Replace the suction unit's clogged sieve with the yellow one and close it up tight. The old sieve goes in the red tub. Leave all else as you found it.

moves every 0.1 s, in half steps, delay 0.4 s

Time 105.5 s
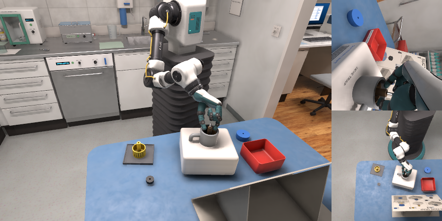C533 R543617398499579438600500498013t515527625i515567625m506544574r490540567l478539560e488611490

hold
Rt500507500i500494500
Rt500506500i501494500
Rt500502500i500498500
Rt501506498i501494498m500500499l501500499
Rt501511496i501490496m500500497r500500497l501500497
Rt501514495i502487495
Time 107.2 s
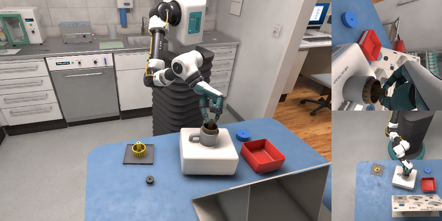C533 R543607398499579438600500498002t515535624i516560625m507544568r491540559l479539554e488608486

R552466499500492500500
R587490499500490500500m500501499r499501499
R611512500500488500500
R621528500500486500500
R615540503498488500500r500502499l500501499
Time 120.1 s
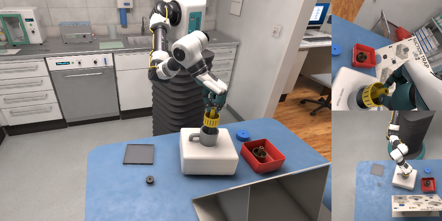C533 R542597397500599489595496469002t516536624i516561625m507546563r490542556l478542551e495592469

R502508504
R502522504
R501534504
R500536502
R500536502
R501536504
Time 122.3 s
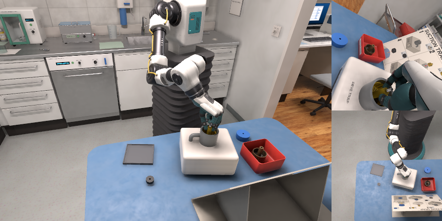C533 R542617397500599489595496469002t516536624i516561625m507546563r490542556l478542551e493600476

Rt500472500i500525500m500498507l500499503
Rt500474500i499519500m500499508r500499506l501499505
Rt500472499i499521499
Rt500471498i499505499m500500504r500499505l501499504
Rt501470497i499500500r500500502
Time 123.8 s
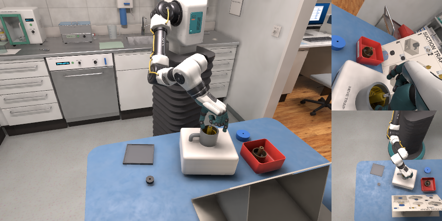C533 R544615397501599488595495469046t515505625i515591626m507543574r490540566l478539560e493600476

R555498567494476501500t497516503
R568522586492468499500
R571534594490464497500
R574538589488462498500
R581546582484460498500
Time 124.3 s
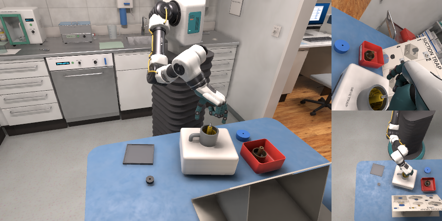C533 R547609404501599486597496478052t516500624i515591626m507543574r490540566l478539560e495601477

R588550569479458497500
R596558558473454495500
R597562548469454494500
R596566540467452492500
R583572532465454492500
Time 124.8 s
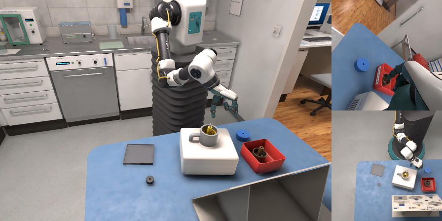C533 R566620423509597476599493511050t515502625i515591626m507543574r490540566l478539560e509611492

R566574526467456492500
R545570518471462494500
R524556511479472495500
R509536507487484496500
R502516504
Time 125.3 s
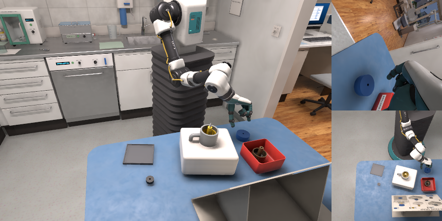C533 R587635431525588459589496546050t515502625i515591626m507543574r490540566l478539560e521614504

hold
hold
hold
R500510502
R500526502
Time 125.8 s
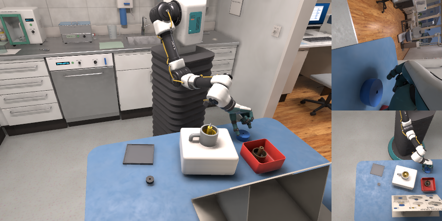C533 R592645432536581454580500561050t515502625i515591626m507543574r490540566l478539560e522615507

R498534502
R498530502
hold
R501506504
hold
hold
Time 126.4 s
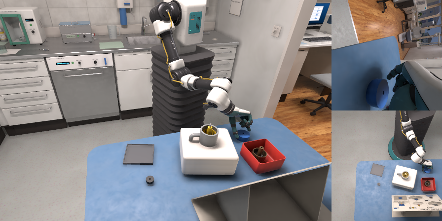C533 R592650432536581454580500561050t515502625i515591626m507543574r490540566l478539560e521615507

hold
Rt500504500i500495500
Rt500510500i500489500
Rt500510500
Rt500510500i500497500
Rt500499500
Rt500503500i501493500m500500499r500500499l500500499
Rt500507499i501486498m500500497r500500497l501500497
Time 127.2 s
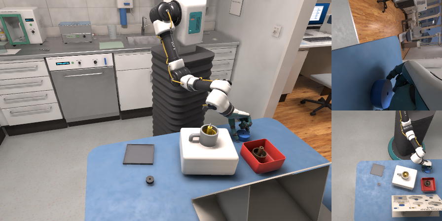C533 R592652432536581454580500560040t515508625i515583626m507543574r490540566l478539560e521615508

Rt500513499i501485498
R500494502m500500497r500500497l501501497
R500480502t501517498i501486498m500500497r500500497l501500497
R498462500m500500497l500500498
R488442487m500500497r500500497l500500498
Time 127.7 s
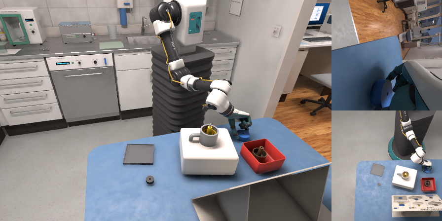C533 R592652432536581454580500560037t515510625i515580626m507543573r490540565l479539559e521615508

R476428471498502500500
R461414451498504500500t500515499m500500497r500501497l500501498
R452408442500504500500
R448404438500504500500m500500497r500501498l500501498
R444406439500504500500
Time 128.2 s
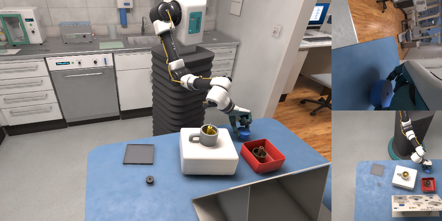C533 R590645431536581453580500560036t516510624i515580625m507544568r490540560l479540554e520615505

R440408441
R434410442500504500500m500501498r500501499l500501499
R427414447500504500500
R417420452500504500500
R406426456m500501500r499501499
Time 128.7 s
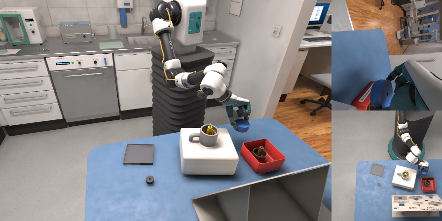C533 R578623416534581452582500558036t515510624i515580625m507544564r490541557l478541552e511608488

R400436463500502500500
R403456468500504500500
R414478473
R441506483
R471522492500502500500
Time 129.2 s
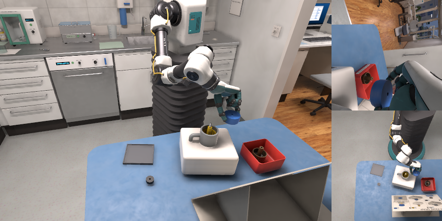C533 R558604403533581451583500555037t515510624i515580625m507545563r490542556l478542551e492598474

R494522501
hold
hold
hold
hold
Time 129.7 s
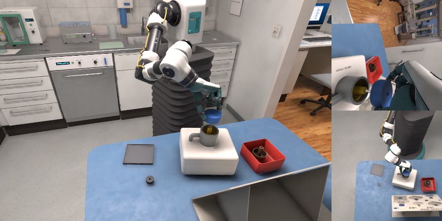C533 R542604398532581451584500554037t515510624i515580625m507545563r489542556l478542551e480595473

hold
R501504506498500502500
R503514506
R503520506
R502522504
R501520504
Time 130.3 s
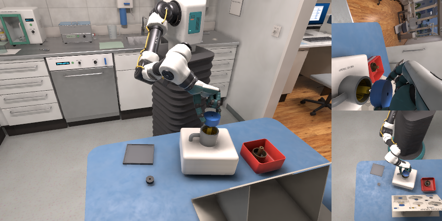C533 R542604398531581450585500553037t515510624i515580625m507545563r489542556l478542551e479595473

R501516504
R501510504
R501506504
R501504504
R500502502
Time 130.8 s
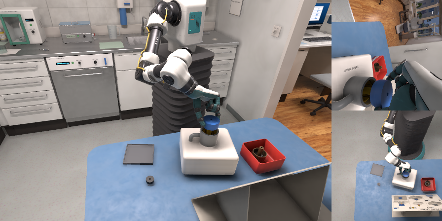C533 R542610398531581450585501553037t515510624i515580625m507545563r489542556l478542551e480597475

hold
R500498502
R501496504
hold
hold
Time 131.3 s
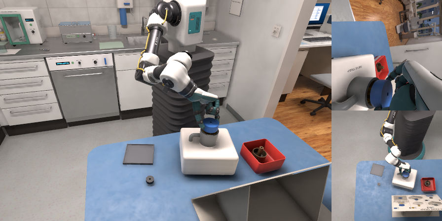C533 R542612398531581450585501553037t515510624i515580625m507545563r489542556l478542551e480598476

R501500504
R501504504
R502504504
R502502502
hold
R501500504
R501500504
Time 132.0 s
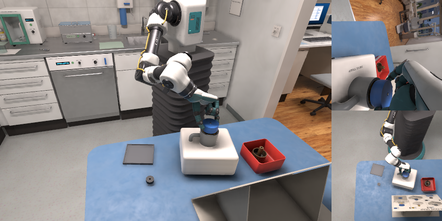C533 R542613398531581450585501553037t515510624i515580625m507545563r489542556l478542551e480598476

hold
R500498502
hold
hold
hold
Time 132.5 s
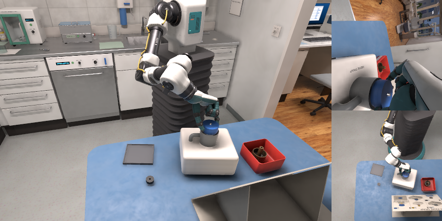C533 R542614398531581450585501553037t515510624i515580625m507545563r489542556l478542551e480598476

R501500504
R501504504
R501504504
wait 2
Rt501512499i501489499
Rt500504500i500496500
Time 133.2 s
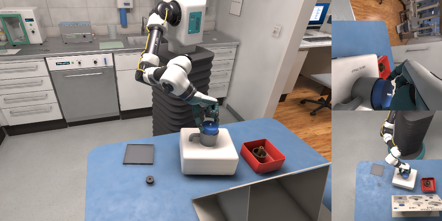C533 R542616398531581450585501553037t515510624i515580625m507545563r489542556l478542551e480599477

Rt500499500i500501500
Rt500497500i500503500
Rt500495500i500505500
hold
Rt500499500i500504500m500499503r500499502l500499501
Rt500501500m500499506r501497503l501497503
Rr500498506l500499504
Rt500501500m500500506r500499504l501499503
R502492502m500500505r500500503l500501504
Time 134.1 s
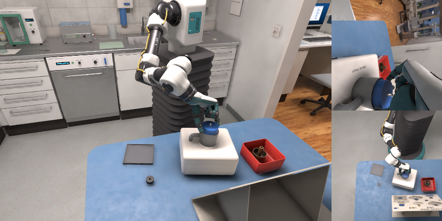C533 R542616398531581450585501553045t515505624i515585625m507545563r489542556l478542551e480599477

R502478502m499499505r500500502l501499504
R501460504r500500502l501499504
R501442504502508500500r500500502
R498434502508518499500r500500502
R491442491516534496500r500500502
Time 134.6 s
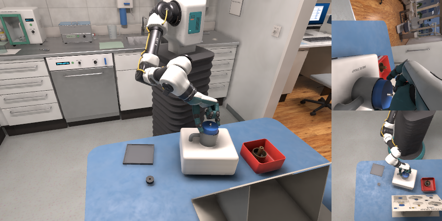C533 R542615398531581450585501553044t515506624i515587625m507544572r490540562l478540556e480598476

R477458479523548493500
R461486463527556492500
R445512451527558492500
R436532442527560492500
R432542440527560492500
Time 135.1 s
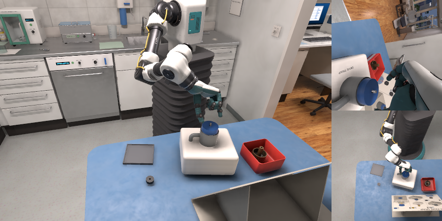C533 R541603397524584451592496539044t515506624i515587625m506543574r490540565l479539559e478595473

R430548443525560493500
R427550447526560495500
R421556452524562495500
R418558456522562495500
R413566463522562495500
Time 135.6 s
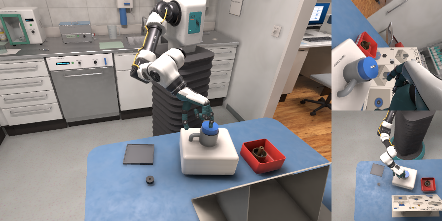C533 R526609384509593465598486489044t515506624i515587625m506543574r490540566l479539559e474592473

R413568469520562495500
R416572475520562495500
R421576478518560496500
R433574482516556498500
R450570488514550498500
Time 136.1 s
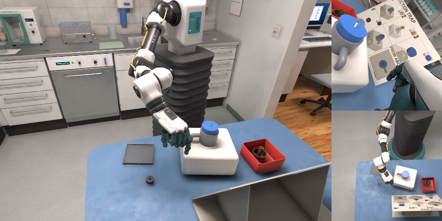C533 R506624373501599483579489439044t515506624i515587625m506543574r490540566l479539559e473592473

R473556495510538499500
R488542500508526499500
R498522502504514501500
R500504502
hold
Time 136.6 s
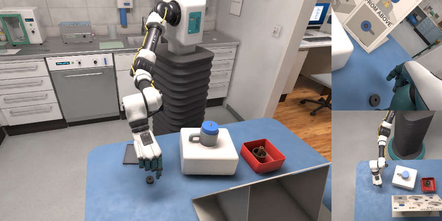C533 R489642369500600498542498409044t515506624i515587625m506543574r490540566l479539559e477592471

hold
hold
hold
R501510504t500511500i501488500
R501524506
R503530506t500511500i500490500
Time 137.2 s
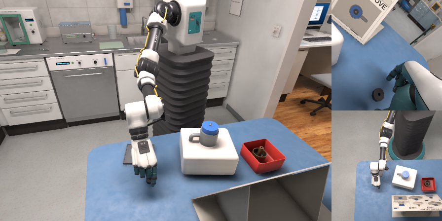C533 R488647368500600500534500406044t515506624i515587625m506543574r490540566l479539559e480592471

R502524504t500502500
R501512504t500501500
Rt500498500i500499500
R501496504t500504499i500494499m500500499r500501499l500500499
Rt500502500i500499500m501500500r500501500l500501500
Rt500506499i500495499l500500499
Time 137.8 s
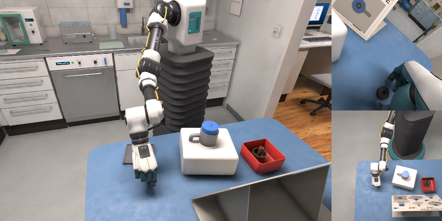C533 R488653368500600501534501406027t515517625i515575625m506543574r490540566l479539559e482591470

Rt499500500i500502500r500500501l500500501
Rt500510500i500490500
Rt500501500i500500501
Rt501506499i501494499m499500499r500500499l500500499
Rt500503500i500495500m499500501r500499500l501500500
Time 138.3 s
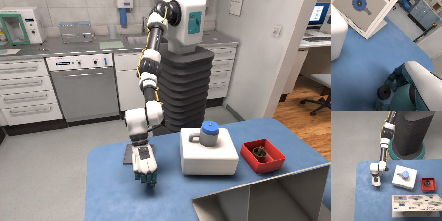C533 R488654368500600500534500406021t515521624i515571625m507543574r490541566l479539559e483591470

Rt500503500i500496500r500500501
Rt500499500i499500500r500500501
Rt500505499i501495498m500501498r500501498l500500499
Rt501511497i502490496m500500497r500500497l500500497
R501486504500498500500t501513497i502489497m500500497r500500497
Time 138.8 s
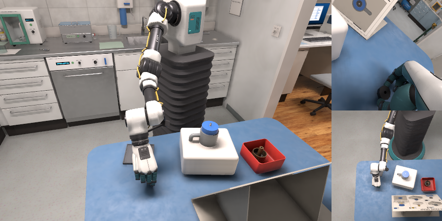C533 R488654368500600500534500406014t515526624i515566625m506543574r490540566l479539559e483591470

R501470504500496500500t501514497i501489497m500500497r500500497l501500497
R505448507500486500500t501513497m500500497r500500497
R516430514500472500500i501488497m500500497r500500497l501501498
R533414524500458500500m500500497r500500497l500500498
R553408535500450498500
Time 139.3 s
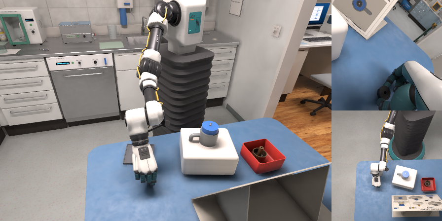C533 R488653368500600500534501406012t515527624i516565625m506543571r490540563l479539557e482591470

R570406545500444498500m500500497r500501497l500500498
R581406550500442498500
R583412552500442500500m500500497l500501498
R587412551502442500500m500501498r499501498
R589416551502444500500
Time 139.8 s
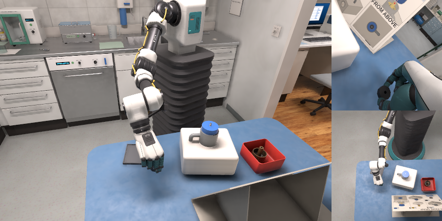C533 R496635373500600500560500420012t515528624i515565625m506544567r490540559l479539554e475590471

R594418552502446500500
R596424552502448500500m500501499r500502499l500501499
R599428552502450498500
R599440550502450498500
R593458548500450500500
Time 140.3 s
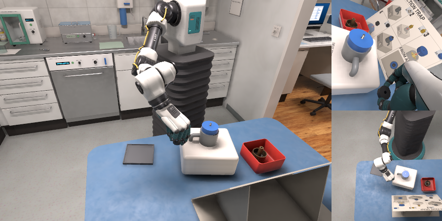C533 R516615384499600500590500456012t515528624i515565625m506544564r490541556l479540552e481588468

R571484537500456500500
R544508525500466500500
R516520512502478500500
R503512506
hold
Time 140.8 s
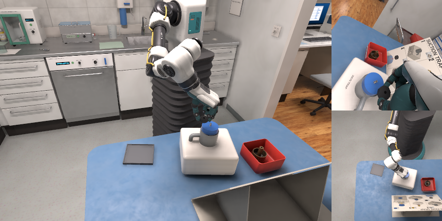C533 R539602396500600500600500497012t515528624i515565625m506545563r490543556l478541551e498584464

hold
hold
R502500504
R502506502498500502500
R502506502
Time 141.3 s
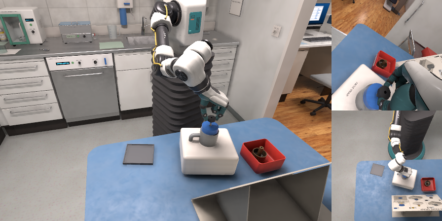C533 R542605397500600500600500510012t515528624i515565625m506545563r490543556l478541551e501583464

R501504504
R501502504
hold
R501500504
R501500504
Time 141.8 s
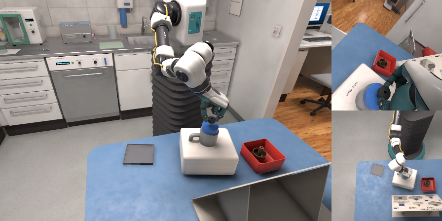C533 R543607397499600500600501510012t515528624i515565625m506545563r490543556l478541551e502584464

hold
R500498502
hold
hold
hold
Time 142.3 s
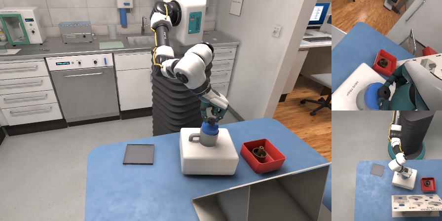C533 R543608397499600500600501510012t515528624i515565625m506545563r490543556l478541551e501584464

R501498504
R501502504
R501504504
R501504504500504500500
R501500504500524500500
R501498504500550500500
R501498504500582500500
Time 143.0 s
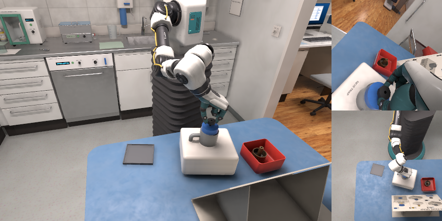C533 R543608397499600500600501510012t515528624i515565625m506545563r490543556l478541551e501585464

R500498502500606500500
R500498502504620498500
R498498502507624493500
R496498502510624485500
R496500502511626478500
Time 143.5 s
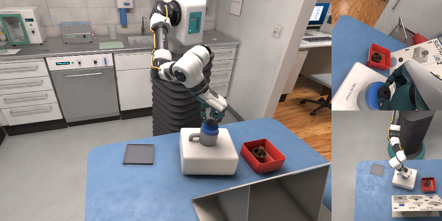C533 R543609397499600501596501472012t515528624i516565625m506545563r490543556l478541551e497595471

R495500505507626473500
R495500507502624471500
R495500509496624470500
R497500510490624471500
R500500514484626474500
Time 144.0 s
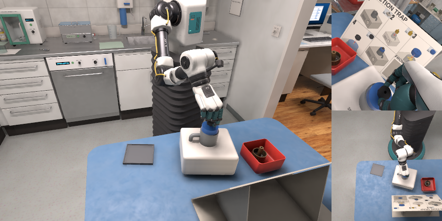C533 R542609397514599504525500403012t514528624i516565625m506545563r490543556l478541551e505605482

R502502514479626479500
R506502513476622485500
R507502511476616489500
R509500509481602494500
R511500505490592499500
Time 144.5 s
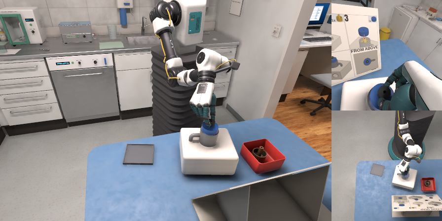C533 R542609398528592472429500430012t515528624i516565625m506545563r490543556l478541551e523607493

R510498503496582501500
R506498503498560500500
hold
hold
R501498504500500500500
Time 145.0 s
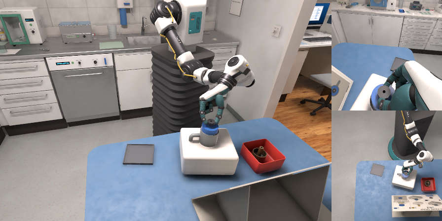C533 R542610398499585447400500503012t515528624i516565625m506545563r490543556l478541551e535598489

hold
hold
R501498504500496500500t501508498i501492498
R499498504500490500500t500502500i500498500
R496498502502464498500t500498500i500501500
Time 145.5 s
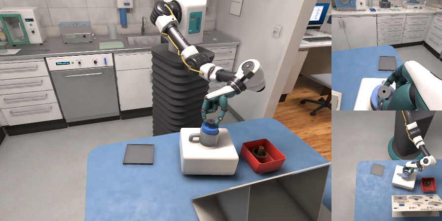C533 R543610398484584448404500529012t515528624i516565625m506545563r490543556l478541551e539589484

R494496503504438499500t500497500i500504500
R492496501506416501500t499496500
R492492499517406504500t500497500
R491492495525396509500t500499500
R495492493530388516500t500499500i500501500m500499504r500498504l500500502
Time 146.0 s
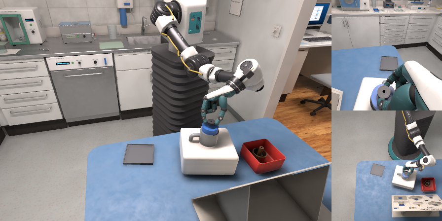C533 R543610398489584448402500521014t515527624i515567625m506545563r490543556l478541551e538592486

R499494492529382522500i500502500m500498507l500499503
R503492494524378529500m500498507r500498507l501498506
R503494496519380534500m500500506
R506494499511378537500t500499500m500500505r500500504l500500503
R508494501503378538500m500500502r500500502l500500502
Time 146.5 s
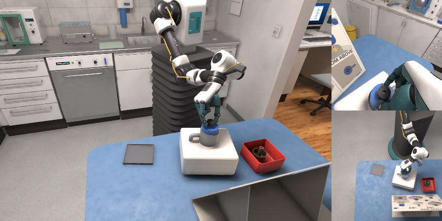C533 R542610398522592468417500444019t515523624i516570625m506545563r490543556l478541551e526605492

R508494503495378539500m500500502r500500502l500500502
R507496505489378538500
R505496507480378533500r500500501
R503496510475380527500l501500501
R500498512469380522500
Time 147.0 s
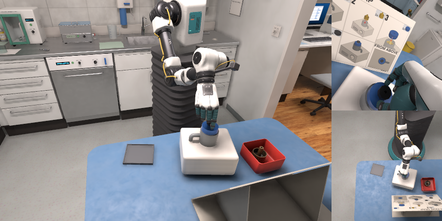C533 R543609397505600500514500401020t515522624i516572625m506543573r490541564l478540558e511604483

R498500512466380517500
R493502511463378509500
R491500509462380503500
R489500507467384494500
R488498504474388489500
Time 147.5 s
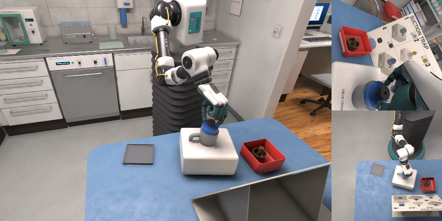C533 R543609398489597479587499451020t515522624i516572625m506543574r490541566l479539559e501603480

R490498497485400490500
R491498495493412495500
R498498496500420498500
R500496500502438500500
R501494504500466500500
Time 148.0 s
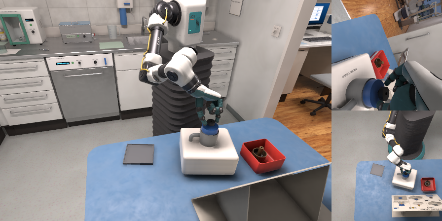C533 R542609398523586454589500546021t515522624i516572625m506543574r490541566l479539560e484596474

hold
R497496504
hold
hold
Rt500505500i499495500
